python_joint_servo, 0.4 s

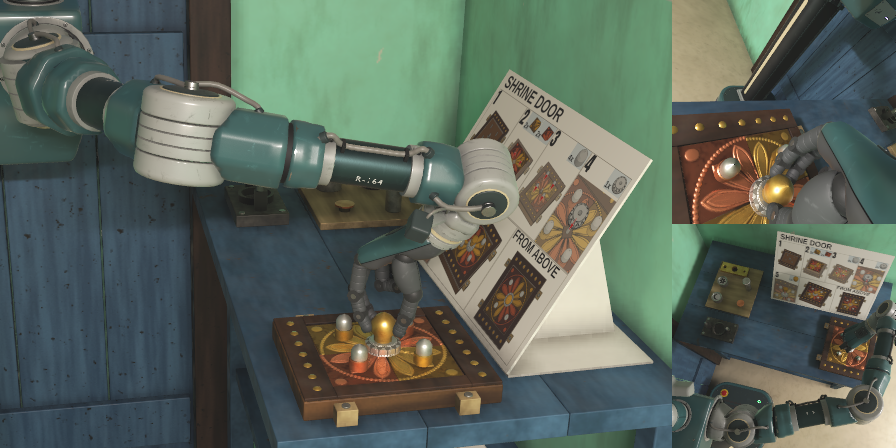R joints 102 70 -114 65 123 -109 -136, 422 -476 62, -1 -1 -100, -65 76 0, 21, tips 12 28 124, 25 63 125, 6 64 124, -10 40 63, -21 39 57. Torso joints 588. Base. Camera 45 -1595 653, 25 89 -37, 97 -26 3
arm.servo_j([1.784, 1.230, -1.983, 1.128, 2.155, -1.894, -2.367])
arm.gripper.move(0.021)
arm.move_thumb(0.012, 0.028, 0.124)
arm.move_index(0.025, 0.063, 0.125)
arm.move_middle(0.006, 0.064, 0.124)
arm.move_ring(-0.010, 0.040, 0.063)
arm.move_little(-0.021, 0.039, 0.057)
torso.move(0.588)
base.move(0.000, 0.000, 0.000)

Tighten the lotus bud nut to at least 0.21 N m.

arm.servo_j([1.792, 1.501, -1.900, 1.339, 2.249, -1.460, -1.597])
arm.gripper.move(0.006)
arm.move_thumb(0.020, 0.062, 0.110)
arm.move_index(0.021, 0.044, 0.118)
arm.move_middle(0.005, 0.049, 0.118)
arm.move_ring(-0.010, 0.040, 0.058)
arm.move_little(-0.021, 0.040, 0.053)
